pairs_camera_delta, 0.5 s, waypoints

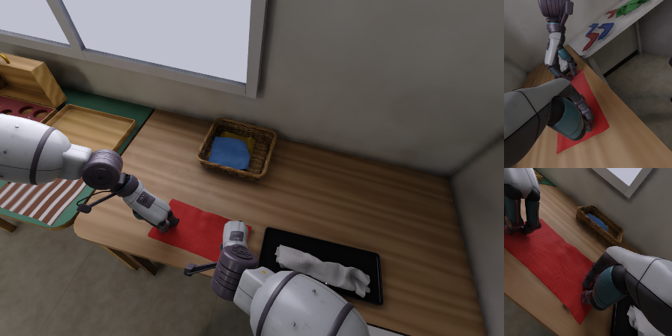R -58 245 751, -7 58 81, 11 -81 58, 7, tips 22 45 153, 30 72 154, 6 71 154. L -288 182 777, -7 57 82, -94 -31 14, 0, tips 22 -53 151, 30 -69 153, 6 -69 153. Base. Camera 777, 7 -58 -81

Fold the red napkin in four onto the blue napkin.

R: position x=+3 y=+1 z=+1 rotation rx=-0.1 ry=+0.1 rz=-0.1 grip=-1 thumb thumb_x=-1 thumb_y=-1 thumb_z=+1 index index_x=+0 index_y=+0 index_z=+1 middle middle_x=+0 middle_y=+1 middle_z=+1 | L: position x=-1 y=+0 z=+1 grip=+8 thumb thumb_x=-1 thumb_y=+8 thumb_z=+2 index index_x=+0 index_y=-5 index_z=+2 middle middle_x=+0 middle_y=-3 middle_z=+1 | base forward=+0 left=+0 turn_left=+0.0
